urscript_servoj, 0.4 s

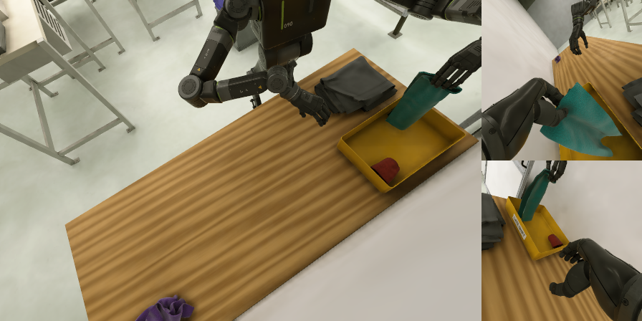R joints 59 53 -64 127 55 -55 26, 413 -89 1032, 14 15 -98, 67 71 21, 60, tips 15 9 124, 21 84 126, 4 84 125, -13 85 122, -27 87 109. L joints 59 49 -30 71 108 -93 -63, 507 311 1105, 5 -27 -96, -18 94 -28, 2, tips 16 -41 123, 22 -58 126, 4 -58 127, -13 -50 121, -28 -52 109. Torso joints 372. Base. Camera 824 -434 1786, -42 3 -91, 35 93 -14
servoj([1.0291, 0.9241, -1.1234, 2.2135, 0.9641, -0.9652, 0.4607]) # right
rq_move(96) # right
set_thumb([0.015, 0.009, 0.124]) # right
set_index([0.021, 0.084, 0.126]) # right
set_middle([0.004, 0.084, 0.125]) # right
set_ring([-0.013, 0.085, 0.122]) # right
set_little([-0.027, 0.087, 0.109]) # right
servoj([1.0289, 0.8611, -0.5231, 1.2331, 1.8814, -1.6278, -1.0948]) # left
rq_move(249) # left
set_thumb([0.016, -0.041, 0.123]) # left
set_index([0.022, -0.058, 0.126]) # left
set_middle([0.004, -0.058, 0.127]) # left
set_ring([-0.013, -0.050, 0.121]) # left
set_little([-0.028, -0.052, 0.109]) # left
set_torso([0.372])
set_base([0.000, 0.000, 0.0000])

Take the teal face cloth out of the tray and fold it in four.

rq_move(97) # right
set_little([-0.027, 0.086, 0.109]) # right
servoj([1.0536, 0.8433, -0.4710, 1.2745, 1.9426, -1.6118, -1.0015]) # left
rq_move(255) # left
set_thumb([0.018, -0.062, 0.114]) # left
set_index([0.020, -0.043, 0.120]) # left
set_middle([0.005, -0.047, 0.121]) # left
set_ring([-0.013, -0.051, 0.121]) # left
set_base([0.000, 0.000, -0.0001])
